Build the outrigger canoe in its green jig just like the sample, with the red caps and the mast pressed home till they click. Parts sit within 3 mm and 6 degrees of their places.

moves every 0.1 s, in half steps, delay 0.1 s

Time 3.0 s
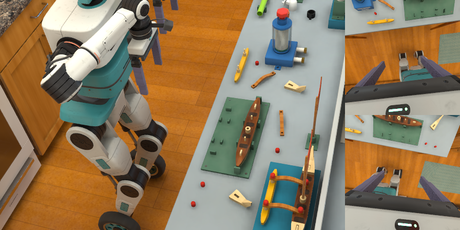C546 R444757545500600500470500405128e395703489 L457759620500600500470500405128e475705692

hold
B504500500
B515500500
B529500500
B541500500
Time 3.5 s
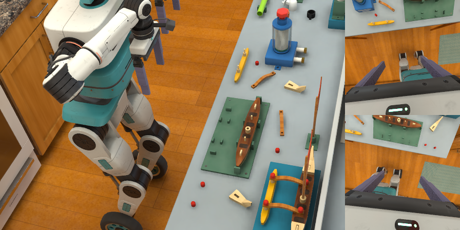C546 R449757544500600500470500405128e401703487 L463758618500600500470500405128e482705690

B551500500
B557500500
B559500500
B558500500
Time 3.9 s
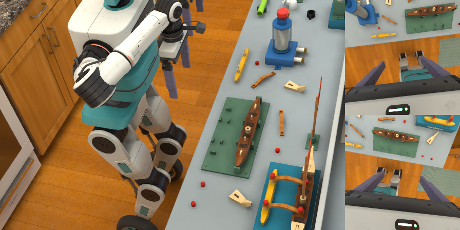C546 R473757536500600500470500405128e424703480 L487759611500600500470500405128e505705682

B553500500
B544500500
B532500500
B519500500
